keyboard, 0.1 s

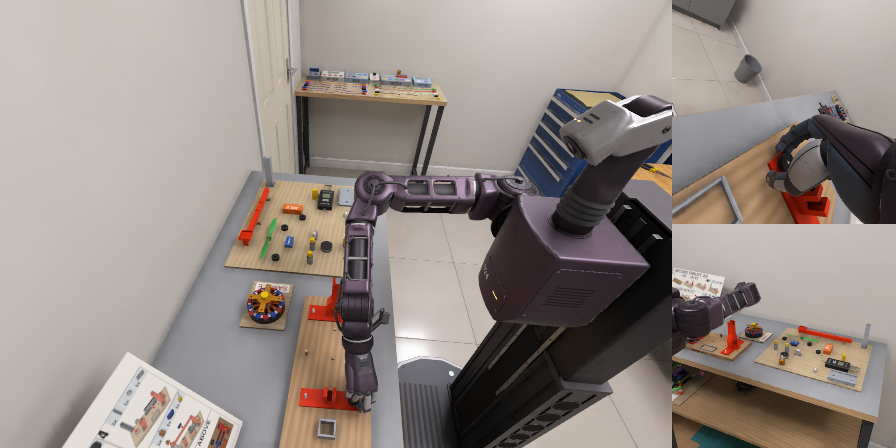R 79 721 263, -16 99 -6, 31 0 -95, 29, tips 14 21 104, 20 59 106, 6 64 106, -8 33 55, -18 32 50. Base. Camera 1614, 3 66 75, 100 -4 0

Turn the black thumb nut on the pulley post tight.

> a10 f1 s4 x1
